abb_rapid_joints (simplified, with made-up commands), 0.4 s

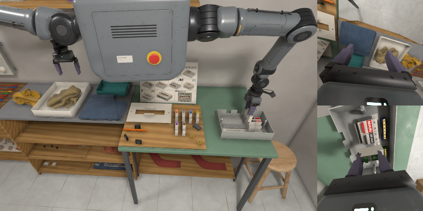R joints 52 92 -113 94 -29 -2 6, 186 -605 150, 0 0 -100, -99 10 0, 44. L joints -12 103 -5 128 -69 -1 129, 310 436 378, 0 0 -100, 0 100 0, 94. Torso joints 742. Base. Camera -668 -65 926, 77 0 -64, -2 -100 -3
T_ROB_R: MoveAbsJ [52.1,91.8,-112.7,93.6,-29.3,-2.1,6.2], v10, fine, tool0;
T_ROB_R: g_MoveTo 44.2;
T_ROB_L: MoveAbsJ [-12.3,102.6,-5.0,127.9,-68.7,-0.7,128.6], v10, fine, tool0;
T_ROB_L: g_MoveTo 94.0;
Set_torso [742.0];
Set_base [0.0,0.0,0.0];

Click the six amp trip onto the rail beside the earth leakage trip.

T_ROB_R: MoveAbsJ [53.6,82.7,-123.1,84.9,-20.6,0.4,10.4], v150, fine, tool0;
T_ROB_R: g_MoveTo 34.2;
T_ROB_L: MoveAbsJ [-12.7,102.5,-4.6,127.8,-68.7,-0.9,128.6], v10, fine, tool0;
Set_torso [743.1];
